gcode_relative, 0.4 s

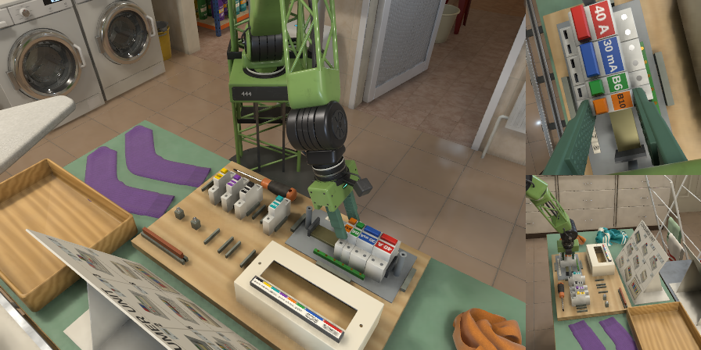R 886 205 89, 23 32 -92, 82 -58 0, 43. Base. Camera 1437 63 720, -75 -5 -66, -4 100 -3

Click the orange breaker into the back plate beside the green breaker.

G91 G1 X0.1 Y-0.2 Z-9.2 A-0.1 B0.3 C0.0 S34.3
